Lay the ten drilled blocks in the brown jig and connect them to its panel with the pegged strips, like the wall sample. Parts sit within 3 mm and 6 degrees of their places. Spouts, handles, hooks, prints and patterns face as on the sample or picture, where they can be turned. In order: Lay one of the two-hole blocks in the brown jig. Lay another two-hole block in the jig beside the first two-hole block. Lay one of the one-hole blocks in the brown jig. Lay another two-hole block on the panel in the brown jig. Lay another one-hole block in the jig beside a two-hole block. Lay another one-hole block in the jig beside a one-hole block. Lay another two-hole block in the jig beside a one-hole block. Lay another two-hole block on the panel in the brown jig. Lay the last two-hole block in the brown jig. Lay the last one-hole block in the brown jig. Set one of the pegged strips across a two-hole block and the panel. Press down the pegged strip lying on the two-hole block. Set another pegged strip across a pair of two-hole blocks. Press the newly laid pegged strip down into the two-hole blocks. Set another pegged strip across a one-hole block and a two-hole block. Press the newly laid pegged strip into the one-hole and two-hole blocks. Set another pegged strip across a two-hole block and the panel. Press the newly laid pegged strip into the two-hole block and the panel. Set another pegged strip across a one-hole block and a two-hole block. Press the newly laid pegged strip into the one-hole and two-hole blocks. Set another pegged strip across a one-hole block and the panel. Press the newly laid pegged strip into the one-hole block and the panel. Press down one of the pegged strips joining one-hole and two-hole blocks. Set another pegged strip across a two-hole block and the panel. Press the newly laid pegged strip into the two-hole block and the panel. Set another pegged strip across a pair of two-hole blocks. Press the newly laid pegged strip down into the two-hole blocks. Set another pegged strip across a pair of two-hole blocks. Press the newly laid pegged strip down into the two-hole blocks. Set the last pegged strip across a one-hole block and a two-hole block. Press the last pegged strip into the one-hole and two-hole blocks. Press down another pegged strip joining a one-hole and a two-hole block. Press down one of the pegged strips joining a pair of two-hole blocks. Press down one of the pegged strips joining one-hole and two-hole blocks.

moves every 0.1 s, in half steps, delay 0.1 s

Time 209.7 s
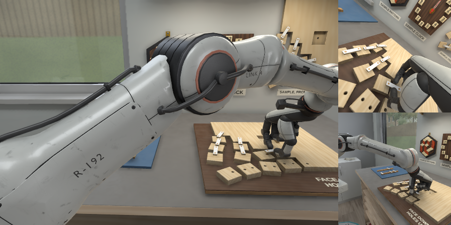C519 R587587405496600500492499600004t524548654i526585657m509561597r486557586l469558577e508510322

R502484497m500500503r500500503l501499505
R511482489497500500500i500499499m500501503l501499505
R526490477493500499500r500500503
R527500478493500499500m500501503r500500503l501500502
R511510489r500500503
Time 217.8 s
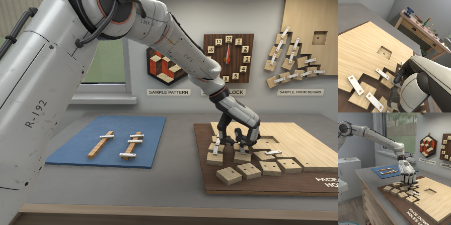C519 R558586412495600503598505481004t524549655i525587659m509562605r486557593l470556585e473485331

R490504454
R493508479
R497514495i500499499
R497516498
R496518499
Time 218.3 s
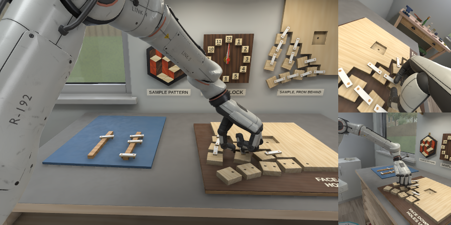C519 R556588404495600503598505481003t524548655i525585656m509562605r486557593l470556585e471481326

R494524498
Ri500501503
R493522499i499502504
hold
Ri499503505
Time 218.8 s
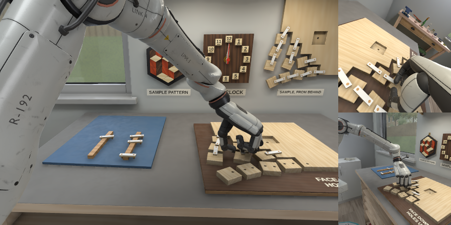C519 R557589404497600504598504481002t524549655i526583654m509562605r486557593l470556585e471481326

R491520498i499504505
R494510498i499504506
R494498498
R497488498i498504505
R496480499t500498500i498506503
R486476502500494503500
